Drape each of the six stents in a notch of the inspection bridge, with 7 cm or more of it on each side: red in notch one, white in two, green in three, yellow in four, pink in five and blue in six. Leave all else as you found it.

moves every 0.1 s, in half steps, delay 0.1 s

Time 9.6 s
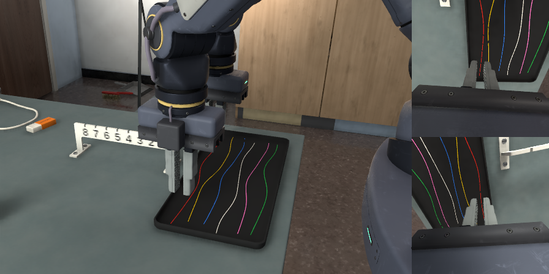C526 R504586420500600501407500537011e562482447 L491586374500600500594500465012e528481322

L502500499500500500496
hold
hold
hold
hold
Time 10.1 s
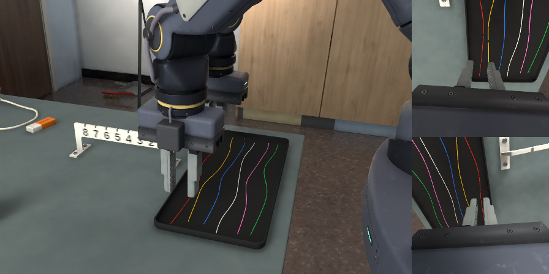C526 R504586420500600501407500537011e562482447 L491586374500600500594500465026e528481322

hold
hold
L502498499500500500494
hold
hold
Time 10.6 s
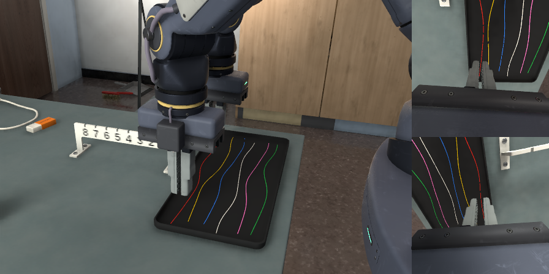C526 R504586420500600501407500537011e562482447 L492586374500600500594500465002e528481322

hold
hold
hold
L502498499500500500509
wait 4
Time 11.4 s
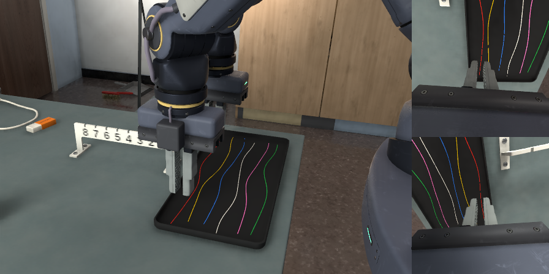C526 R504586420500600501407500537011e562482447 L492586374500600500594500465011e528481321

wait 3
R502514499 L502514501
R502528499 L502530501500498500500
R502534501 L502536501
R502528501 L502528501
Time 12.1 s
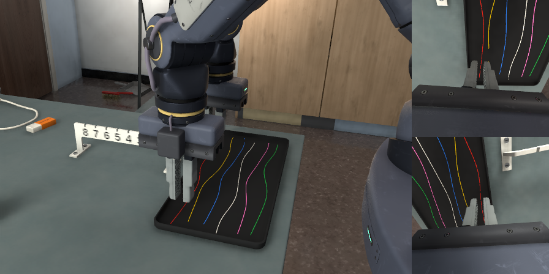C526 R504590420500600501407500537011e561483447 L492590374500600500594500466011e526483323

R502520501 L502518499
R502510499 L502510499
R502504499 L502504499
L502502499
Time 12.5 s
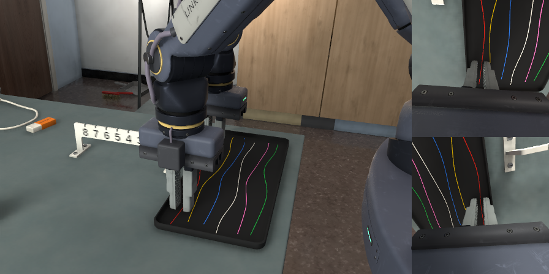C526 R504593420500600501407500537011e558485447 L492593374500600500594500466011e524484324

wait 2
R502498499 L502498499
R502494499 L502496499
R502496499
R501498498 L502498499
R502502499500500500495 L502500499500500500495
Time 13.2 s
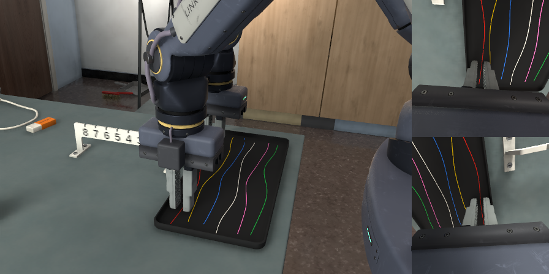C526 R504593420500600501407500537011e559485447 L492593374500600500594500466011e525484324

hold
L502500499
hold
hold
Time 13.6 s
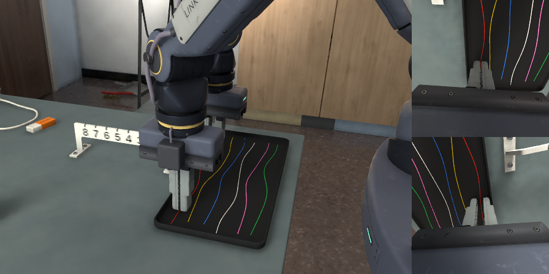C526 R504593420500600501407500537011e558485447 L492593374500600500594500466002e525484324

hold
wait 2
R502492499 L502492499
R502480499 L502480499
R500456500 L501458502
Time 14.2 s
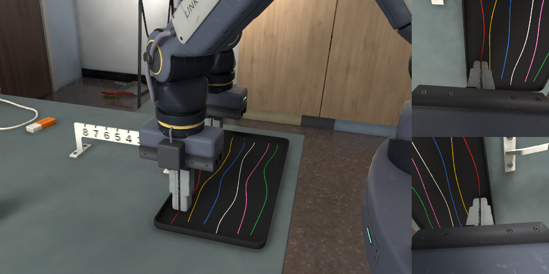C526 R504593420500600501407500537002e559485447 L492593374500600500594500466002e525484324

R495438506500498500500 L496438507501498502500
R480424525500492500500 L477424521501494502500
R464424542500488500500 L458424535500492500500
R447432547500488500500 L442434542499492498500
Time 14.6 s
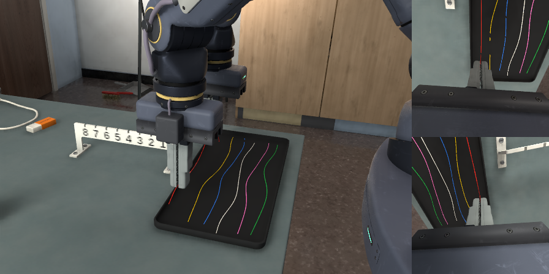C526 R503582422500600501406500535002e563481448 L490581376499600500595501468002e529481322

R441446540500490500500 L438446537
R448464528500494500500 L447462524500496500500
R461476516 L460474514
R481488506 L481488506
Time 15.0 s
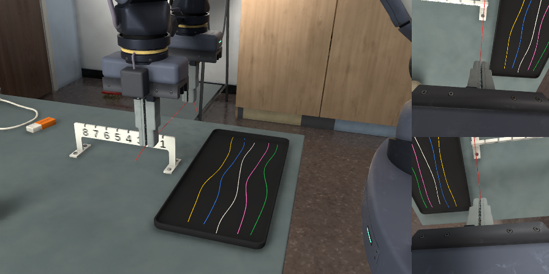C526 R493571430500600500404500529002e562483450 L479571383500600500596500471002e525484327

L494496502
hold
hold
hold
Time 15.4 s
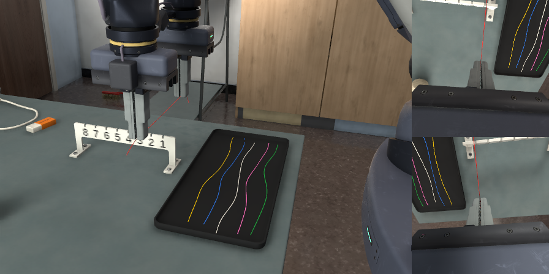C526 R489569431500600500404500528002e561484450 L475569384500600500596500472002e524485328

R502510499 L502510499
R502522499 L502522501
R500530500 L500530500
R502530499 L500530500
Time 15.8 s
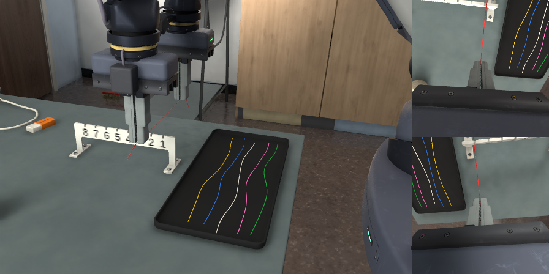C526 R489571431500600500404500528002e560485450 L475571384500600500596500472002e523485329

R502528499 L502530499
R502530499 L504530499
R501532498 L502530499
R501534498 L502532501
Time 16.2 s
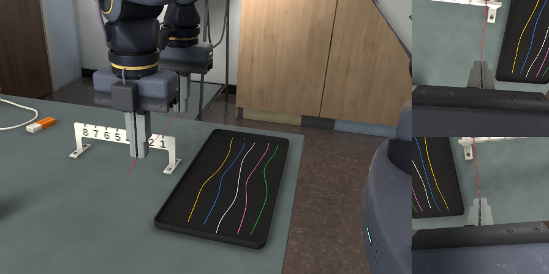C526 R488577431500600500404500528002e558487450 L475577385500600500596500472002e522487330

R500542492 L504542507
R498550486 L506552515
R496548480 L508550519
R496538480500498500509 L508538519500500500509
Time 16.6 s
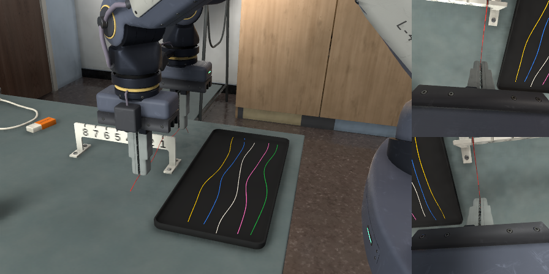C526 R488586430500600500404500528002e554490450 L475586386500600500596500472002e519490332

R500522485 L505520511
hold
R502498499
hold
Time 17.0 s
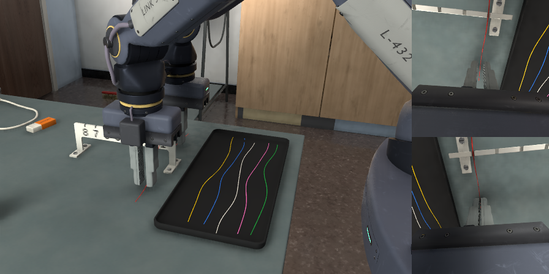C526 R487592427500600500404500528009e551492449 L476592389500600500596500472011e517493335

hold
hold
hold
R504478499 L504480499
R512460499500502500500 L512462497501502502500
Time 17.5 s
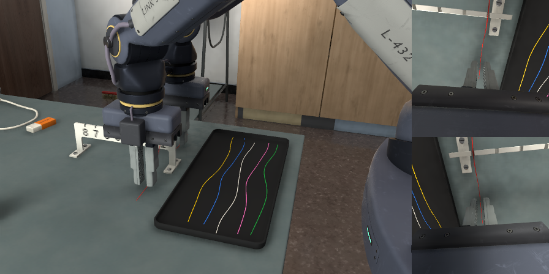C526 R487592427500600500404500528011e551492449 L476591389500600500596500472011e517493335

R542458494500506500500 L542458488502504501500
R577472492500510500500 L575470478500506500500
R602486491500512500500 L599486469500508500500
R610498491500512500500 L607498466500510500500
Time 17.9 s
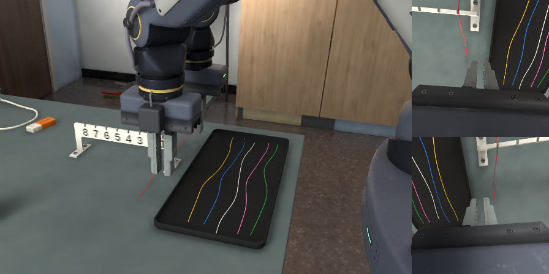C526 R498584426500600501405500532011e558486449 L486584385500600500595500469011e523486330

R605504490500512500500 L602504466499510498500
R601506489500512500500 L597504469499508498500
R579504491500510500500 L576504475500506500500
R555502494499506498500 L553502482500504500500
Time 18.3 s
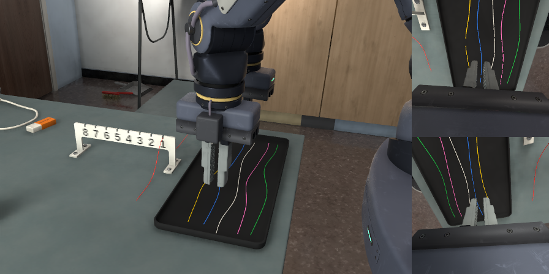C526 R518585424499600501408499540011e572477450 L506585379500600500593500464011e532478324

R529500498 L528500490
hold
hold
hold
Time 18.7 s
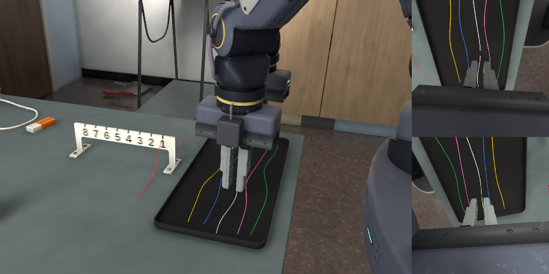C526 R523586423500600500409500542011e576475450 L511585377500600500593500462011e535476322

R502512499 L502514501
R502526501 L502526501
R502532501 L502534499
R501528502 L500528500
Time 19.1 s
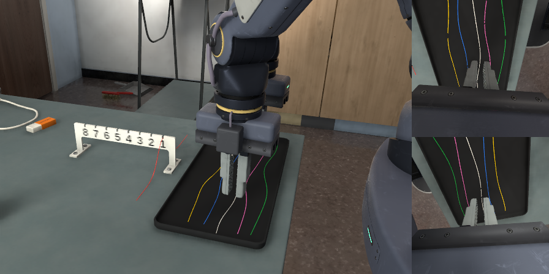C526 R523589423500600500409500542011e574476450 L511589377500600500593500462011e534477324

R502518499 L502520499
R502512499 L502510499
L502504499
hold
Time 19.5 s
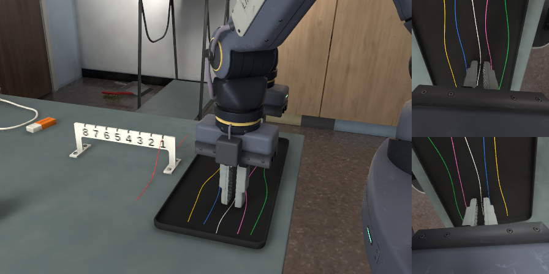C526 R523593423500600500409500542011e571477449 L511593377500600500593500462011e531479326

hold
R500498500501500502495 L502498499500500500495
R502500499 L502500499
hold
R502500499
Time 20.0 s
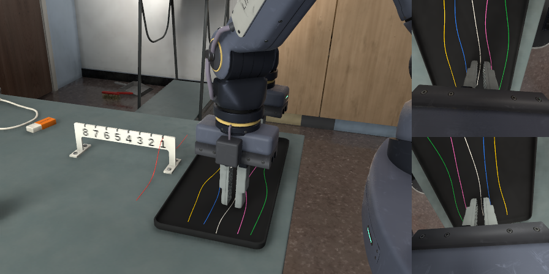C526 R523593424500600501409499542011e571477449 L511593377500600500593500462011e531479326

hold
hold
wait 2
R502492499 L502492499
R502480499 L501482498
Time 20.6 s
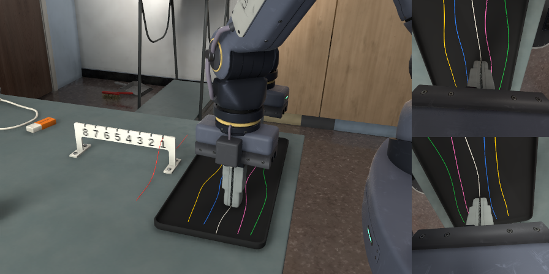C526 R523593424500600500409500542002e571477449 L511593377500600500593500462002e531479326

R499458498 L499460498
R494442500500498500500 L492440500500498500500
R470432503500490500500 L468430503500494500500
R446432508499484498500 L440432503500488500500
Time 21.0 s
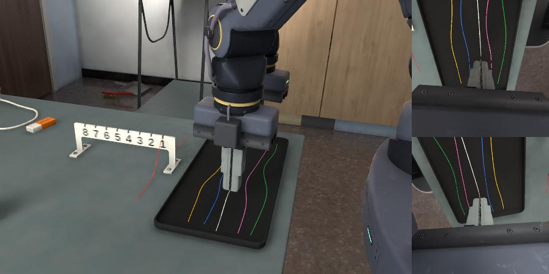C526 R522584424500600501409499541002e575475450 L510584377500600500593500463002e535477323

R422442512499482498500 L417444508500488500500
R413456515500484500500 L407454511500488500500
R406468519500488500500 L403466518
R405474524 L402474523500496500500
